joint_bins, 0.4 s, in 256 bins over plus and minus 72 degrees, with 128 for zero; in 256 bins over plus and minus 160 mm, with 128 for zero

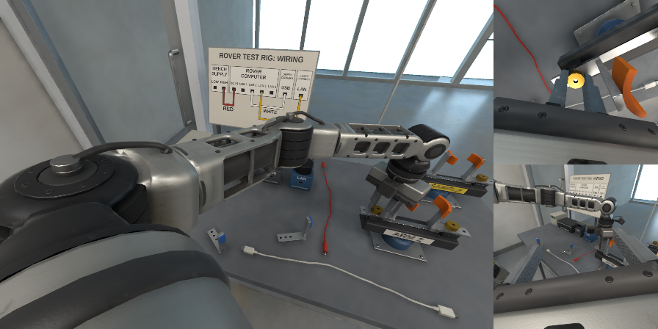R joints 17 54 -1 112 -47 66 -68, 400 -184 1150, 16 99 -7, 97 -14 20, 110. L joints 79 12 -83 49 79 -87 -150, 582 109 917, -1 0 -100, -11 -99 0, 23. Torso joints 444. Base. Head 52 38. Camera 93 68 1329, 49 62 -62, 79 -62 0

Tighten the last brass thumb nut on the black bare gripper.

128 128 128 128 128 128 128 255 128 128 128 129 128 128 128 89 128 128 128 128 128 128
